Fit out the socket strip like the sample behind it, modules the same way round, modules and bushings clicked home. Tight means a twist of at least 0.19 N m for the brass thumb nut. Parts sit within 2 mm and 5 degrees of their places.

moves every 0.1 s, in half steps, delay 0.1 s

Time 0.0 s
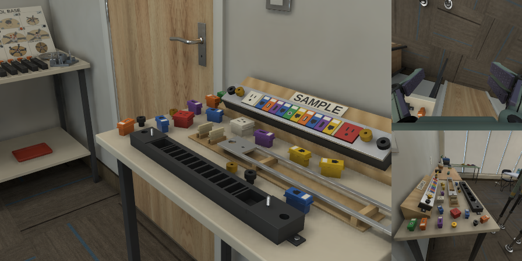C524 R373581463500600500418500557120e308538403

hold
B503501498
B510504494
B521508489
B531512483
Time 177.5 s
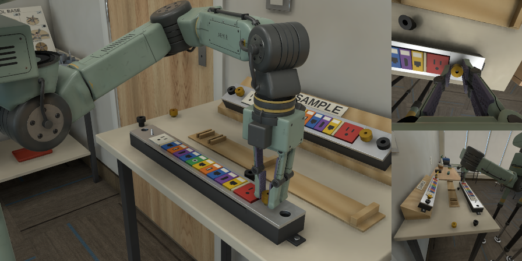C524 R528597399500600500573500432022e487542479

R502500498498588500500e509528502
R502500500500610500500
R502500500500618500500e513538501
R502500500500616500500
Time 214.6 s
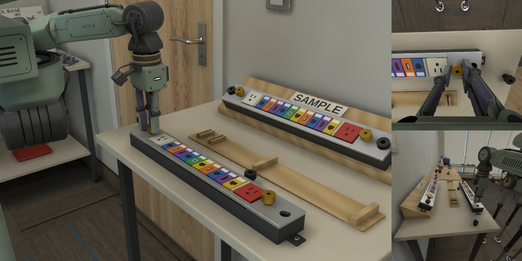C524 R470597474500600500462500592022e387552505

R500500500500626500500e500504502
R500500500500626500500e500504502
R500500500500624500500e498500500
R500500500500622500500e498496498
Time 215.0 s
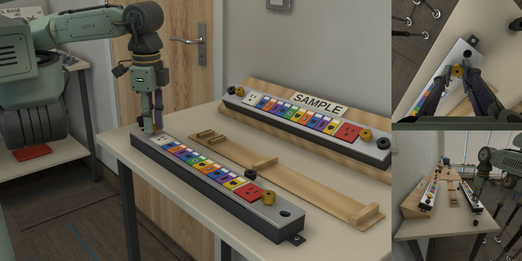C524 R470597474500600500549500587022e387553505

R500500500500624500500e495490497
R502500500500626500500e503504503
R502500500500624500500e503504503
R502500500500626500500e502500502
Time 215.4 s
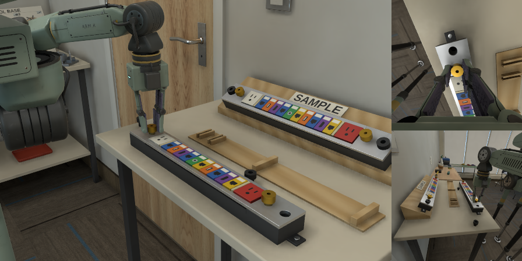C524 R470597474500600500596500527022e387552505

R502500500500626498500e500504500
R502500500500624500500e498498500
R502500500500622500500e495488497
R502500500500626498500e498500498
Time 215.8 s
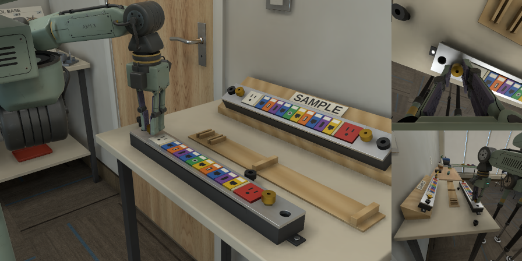C524 R470597475500600500574500433022e387552505

R502500500500626500500e500498500
R502500500500626500500e506522509
R502500500500614498500e513544514
R502500500500576500500
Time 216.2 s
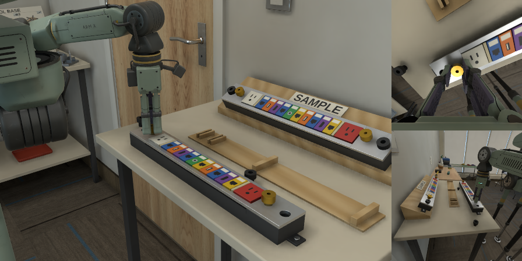C524 R470597475500600500506500400022e387553505

R502500500500532500500
hold
hold
R500500500500498498510
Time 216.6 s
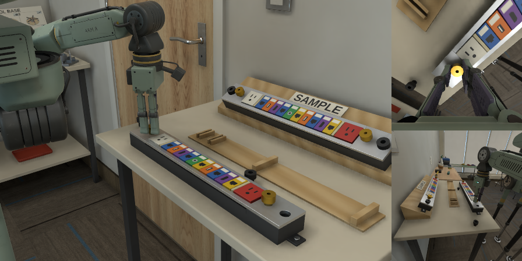C524 R470597475500600500482500402022e389558507

hold
hold
hold
R500500500500492500500
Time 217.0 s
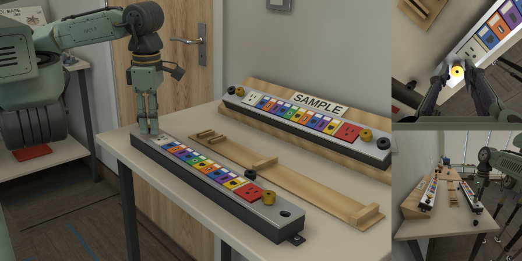C524 R470597475501600500483500401032e389558507

R500500500500450500500e490474492
R500500500500404500500e482446481
R500500498500380500500e479432476
R498500500498378500500e480434472
